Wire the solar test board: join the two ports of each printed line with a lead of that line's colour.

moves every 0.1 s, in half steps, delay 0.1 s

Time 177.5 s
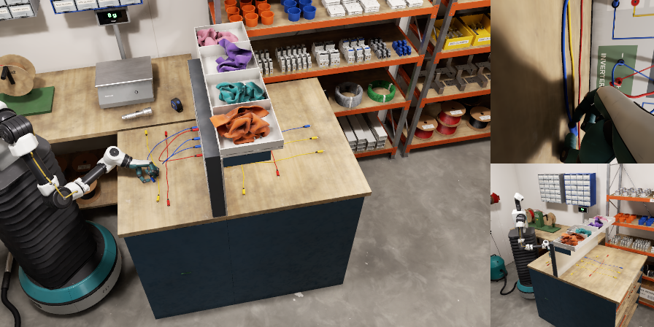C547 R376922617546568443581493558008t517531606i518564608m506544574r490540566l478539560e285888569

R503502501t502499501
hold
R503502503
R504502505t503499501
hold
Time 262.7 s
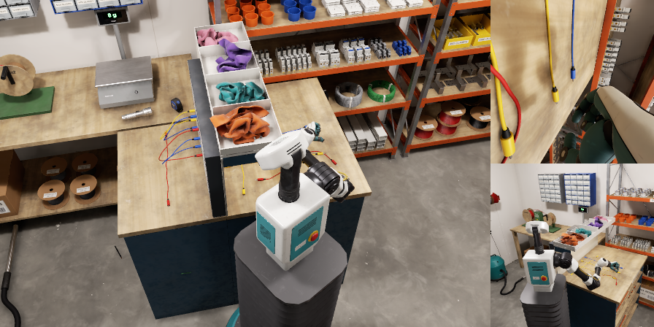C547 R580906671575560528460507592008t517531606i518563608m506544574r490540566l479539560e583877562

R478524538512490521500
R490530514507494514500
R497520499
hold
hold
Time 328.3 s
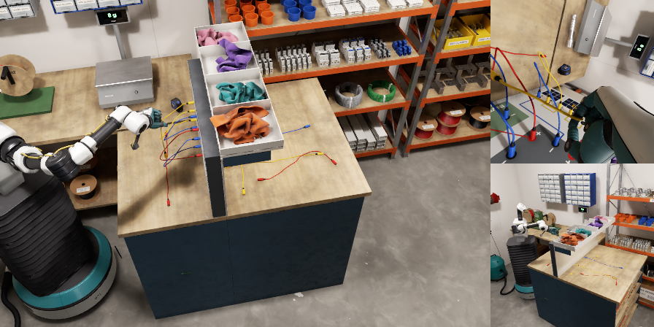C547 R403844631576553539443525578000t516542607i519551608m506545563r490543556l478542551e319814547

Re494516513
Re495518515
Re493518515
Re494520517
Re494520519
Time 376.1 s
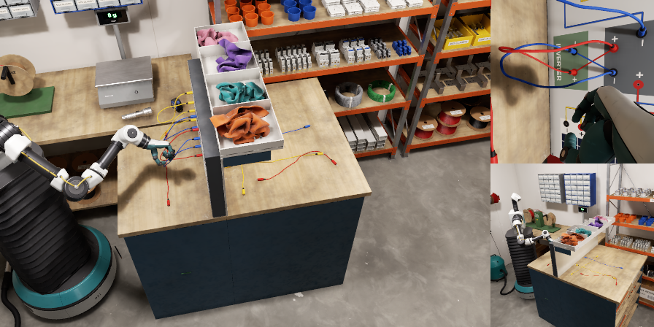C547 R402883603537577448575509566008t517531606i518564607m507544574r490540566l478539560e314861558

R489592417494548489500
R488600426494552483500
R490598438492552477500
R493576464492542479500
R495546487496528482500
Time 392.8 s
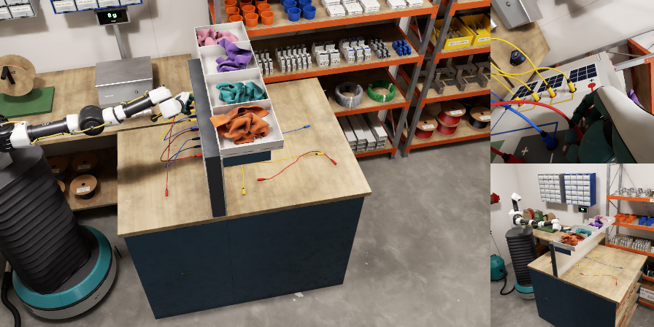C547 R427845656547582532480475595000t519536605i519557607m507545562r489544555l478542550e334812606

hold
R489494500499498498500
R487494500e503506497
Re501508497
hold
R487494500
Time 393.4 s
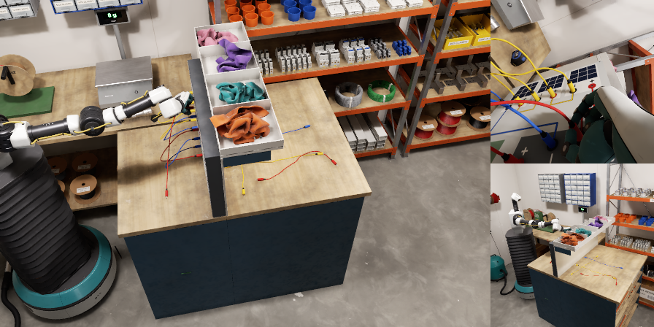C547 R427845656547582532479475594000t519536605i519557607m507545562r489544555l478542550e334813606

hold
hold
hold
R487494500499498498500t501523485i506477480
hold
hold
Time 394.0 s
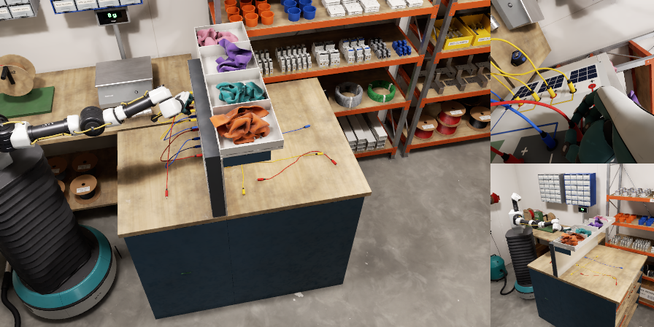C547 R427845656547582533478475594000t519536605i519557607m507545562r489544555l478542550e334813606

R485494501
hold
hold
hold
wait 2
R485496501501498497500
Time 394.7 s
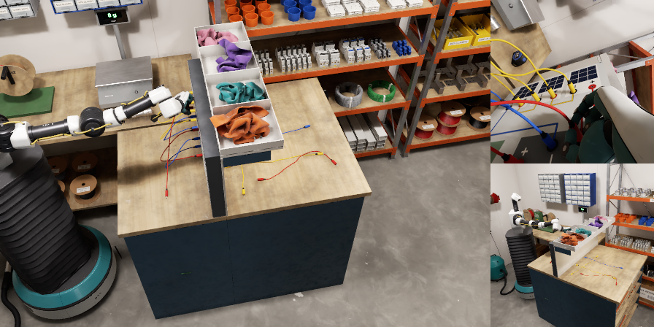C547 R427845656547582533478475594000t519536606i519557607m507545562r489544555l478542550e334814606

Re499490498
Re501476502
Re499464504
Re499464504
Re499464504
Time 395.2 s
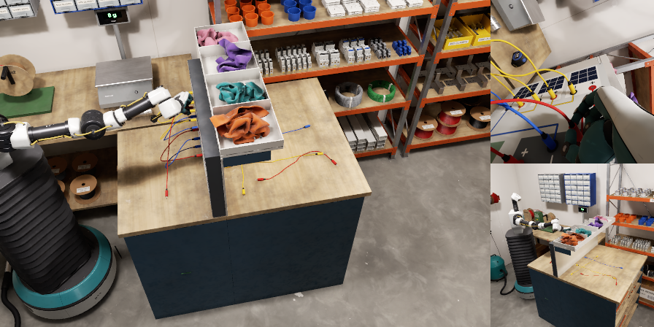C547 R427845657547582533477475594000t519536606i519557607m507545562r489544555l478542550e334817605

Rt500523485e499464504
Re499464504
Re499464504
Re499464504
Re499464504
Re499464504
Re499464504
Re499464504
Re499464504
hold
R487492498
R478494497
R470494498
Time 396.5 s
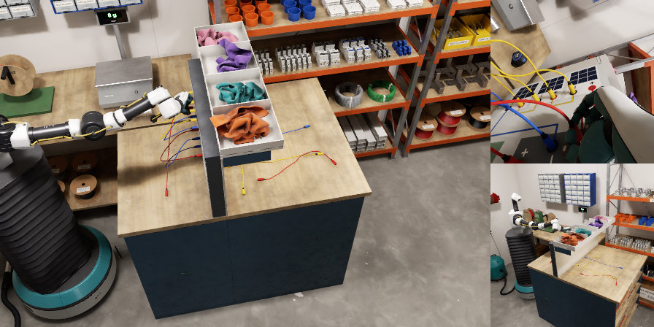C547 R426845656547582533477475594000t518536606i519557607m507545562r489544555l478542550e334818605

R469496496
Rt503519489i505478481
R490498497t504515493i504481485m500501499l500501500
Rt505510497i503485489m500501498r500501499l500501499
Rt506506499i502489492m500501499
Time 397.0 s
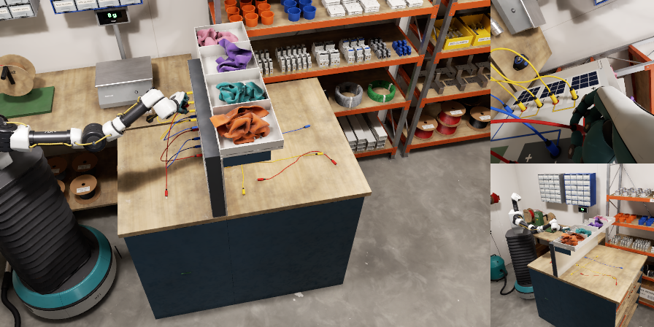C547 R422844656547582533477475594000t510537604i519556607m507546562r489544555l478542550e333830600

Rt506507498r501500500l501500500
Rm500499501r500499500
R492496496
R492496495t504510496m500499501r500500501
R492496496
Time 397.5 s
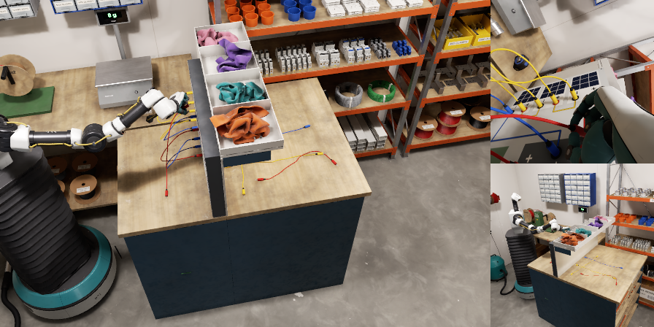C547 R422845656547582533477475594001t512535606i519556607m507545561r490543555l478542550e333831600

hold
hold
R487496498497496497500
R473500501495492493500t505510496i502489493m500500501
R448518515491482482500
R424544530489472474500
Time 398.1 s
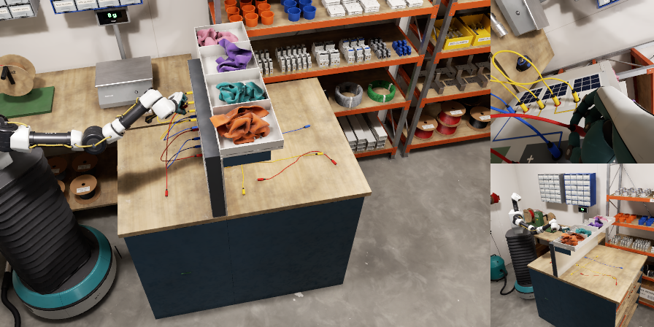C547 R421845656548581533475476594000t513535606i519556607m507545562r490544556l478542550e333834598

R410570535489470476500t505512495l500499501
R410586528494474483500t506515492i498488491
R410594522498480488500t506517490i498486489
R412594515499482492500t507519489i500483487
R410596511500484494500
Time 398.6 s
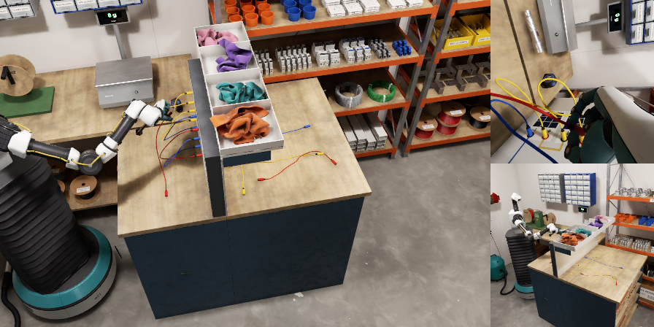C547 R399863663554574539451491587000t514536605i520556607m507545563r490544556l478541551e324855584

R412594509500486494500
R412596509501488496500t504515492i503485489m500501499r500500499l500501499
R414598508501488496500t503511496i502489493
R418600509501488497500t503510496m500500499
R422602509501486497500l501500500
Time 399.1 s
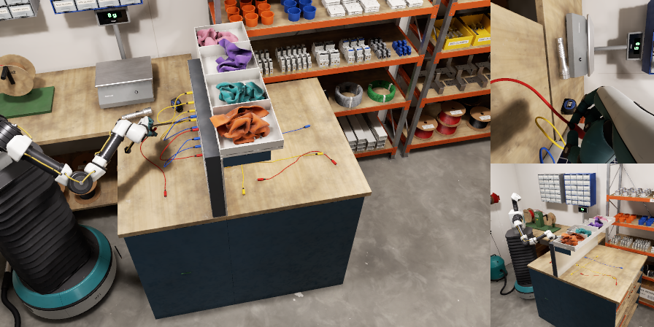C547 R377890666553571545440494580000t516536605i520557607m507546562r490544555l477542550e312870571

R431610515503486497500
R447608519503488497500
R474586522503490497500
R495558521502492499500t504512494i498488492m500500501
R503526514502494499500t505512494
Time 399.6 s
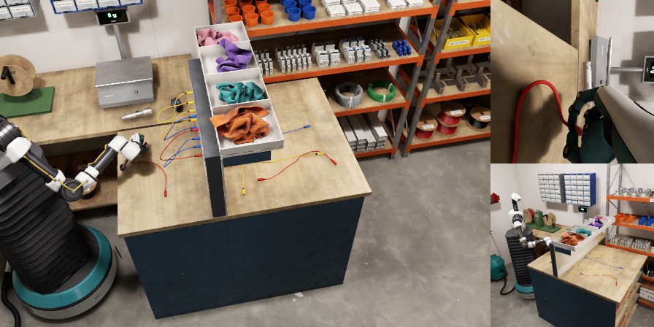C547 R362917670550569553432494573000t516535606i523556607m507545562r490544555l478542550e298881574

R500508506t505511495i499489493
Ri501489493
Ri502490493
Rt501511494
hold
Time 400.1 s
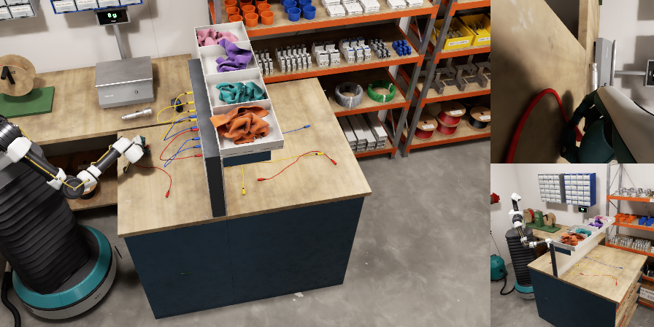C547 R362921672549568555430493571001t519535606i519557607m507545563r490544555l478542550e298882577

R501496502
R503496501
hold
hold
hold
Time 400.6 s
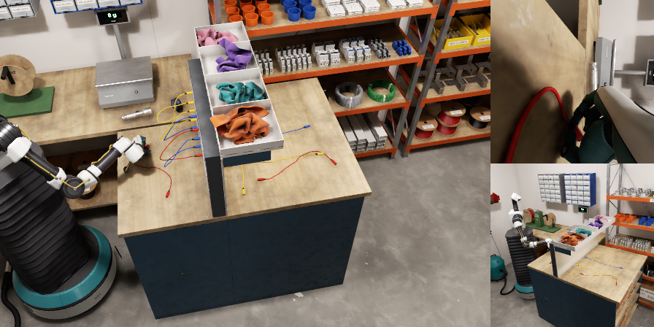C547 R363921672549568555430493571001t519535606i519557607m507545563r490544555l478542550e299881578

Rt500506498i501494497
Rt500499500i500499500
Rt500498500i500502500
Rt500496500i499504500
Rt500491500i499510500m500499503r500499502l500499501
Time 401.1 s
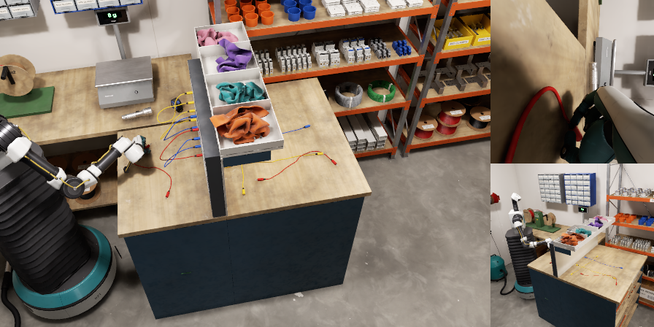C547 R363921672549568555430493571003t518533606i518558608m507545563r490544555l478542550e299881578

Rt499491500i499510500m500499506r500498506l500499503
Rt499496500i499506500r500498504l501498506
Rm499500506r500498506l501499504
Rm499500506r500499505l500499502
Rr500499505l500498503
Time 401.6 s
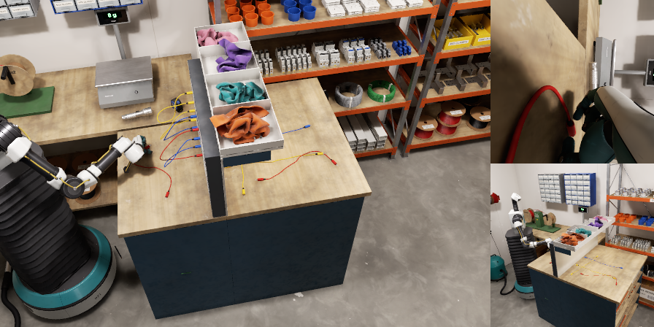C547 R363921672549568555430493571016t517525606i517568607m507544569r490541561l479540555e299881578

R498492501r500500502
R498486501m500500501r500500502l501499503
R498476501
R498466501
R498458501l500501501
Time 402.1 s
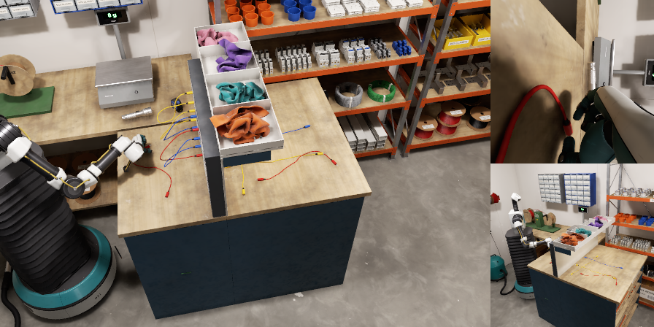C547 R363919672549568555430493571015t517526606i517568607m506544574r490540566l479538559e299881577

R496458501
R496468499
R497482499
hold
hold
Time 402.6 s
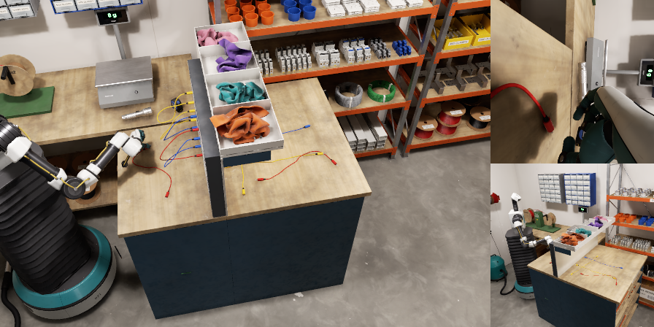C547 R363911672549568555430493571015t517526606i517568607m506544574r490540566l479539560e301880575

hold
R493498505500502500500t500502500i500498500
R489498506t501511496i502490496m500500498r500500498l500500498
R488500507502502499500t500504499i500497499m500500501r500500499l501500500
R491502503501502497500t501512496i502490496m500500499r500500498l500500499
R494502502499502498500t500498502i500501502m500500502r500500501l500500501
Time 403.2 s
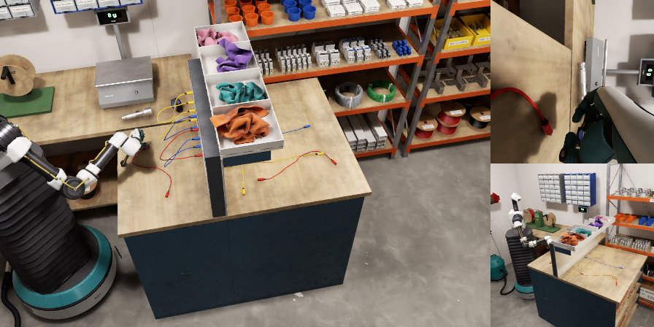C547 R362911673549568554431493572005t518532604i518562605m506544573r490540565l479539559e300881576

R496500501t500502500i501494499m500500499r499500500l500500499
Rt500494503i499504503m500500501r500500501l500500501
hold
R498498501t500497501r500500501
R500506500
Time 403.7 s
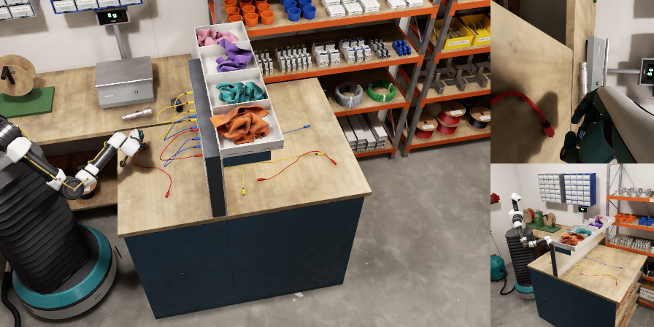C547 R361912673550568554431494572005t518532606i518561607m506543573r490540565l479539559e299881576

R502514499
R502522499
R500526500501500502500
R500530500
R500530500
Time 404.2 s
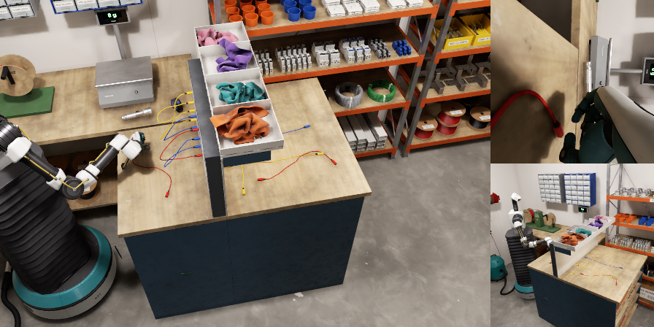C547 R362917673550568554431493572008t518531606i518563608m506544574r490540566l479539560e298882577

R497522499
R497514499
hold
hold
Rt501499501
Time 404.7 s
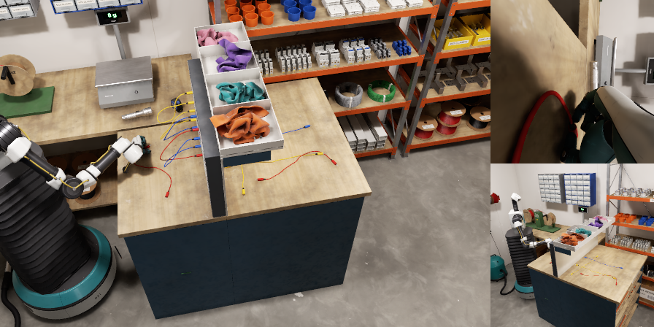C547 R362922673550568554431493572007t517531605i518563608m506544574r490540566l479539560e297882578

hold
Rt501504501i500495500
hold
Ri500495500
Ri501495500
Rt502502499i501495498
R498502501t503512493i503487492m500500498r500500497l500500498
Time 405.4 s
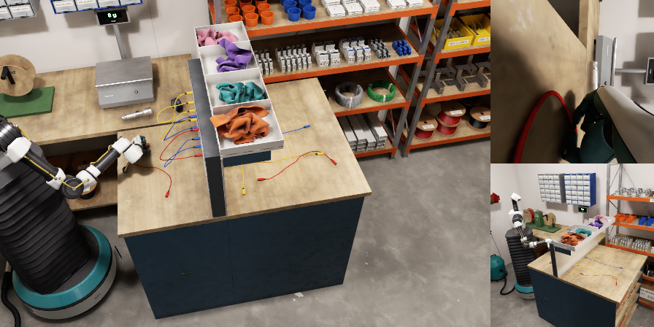C547 R362922673550568554431493572002t516534606i518559608m506543574r490540566l479539560e297882578

Rt504521486i505480484m500500497l501500497
Rt503524484i504478482m500500497r500500497
R497502497t503525483i503476482m500500497r500500497l501501497
R499490498t504525483m500500497r500500497
R506472498500502500500m500500497r500500497l500500498
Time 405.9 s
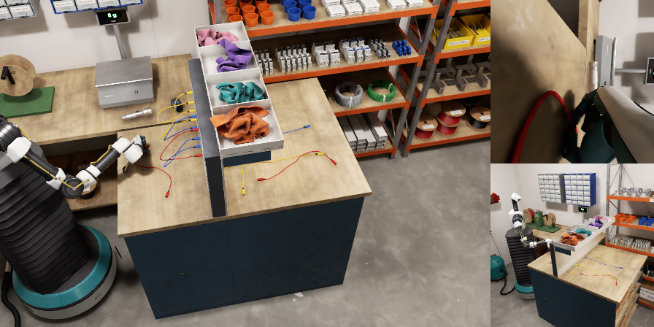C547 R362922673550568554431493572001t517535606i519558608m506544570r490540563l479540556e297882578

R521436499t504523483i505477482m500500497r500500497l500500498
R537404495500504500500t503519487i504480486m500500497l500500498
R552384492500508500500t503515490i503484489m500500497r500501497l500501498
R561384486500512500500t502511493i502487492m500500497l500501498
R567384484500514500500m500500497r500501498l500501498
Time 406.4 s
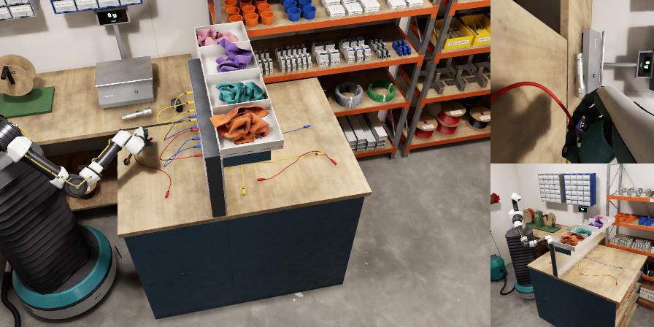C547 R369905672551568552434493575001t517535606i519558609m506544566r490540558l479540553e305877576

R566388482502516499500m500501498r500501498
R566388478502518499500
R569388473503520501500
R571390468505524502500r499502500l500501500
R570394464508528504500
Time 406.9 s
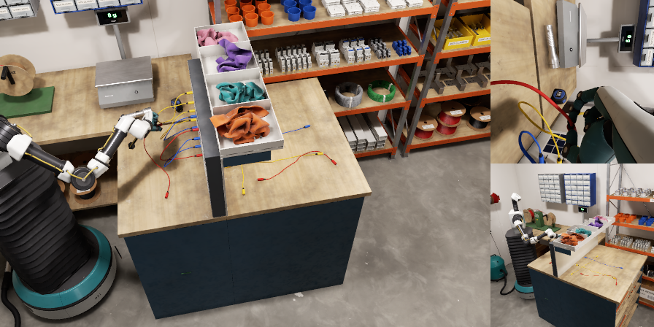C547 R388876666558568545446491583000t517536605i523557608m506545563r490542556l478541551e317864575

R571398461510530503500
R576400462512532504500
R586408467513534506500
R589420476515532507500t503512494i498487491
R579442488512524504500t504515492i499484489
